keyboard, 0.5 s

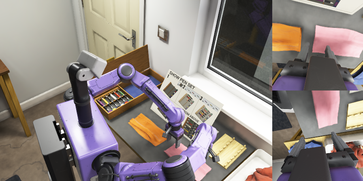R 301 1140 769, 0 100 0, 77 0 64, 92. L 211 1249 972, 3 100 -4, 64 -5 -77, 57. Base. Camera 1309, 0 66 75, 100 0 0

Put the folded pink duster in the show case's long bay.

L> d4 f40 w2 q1
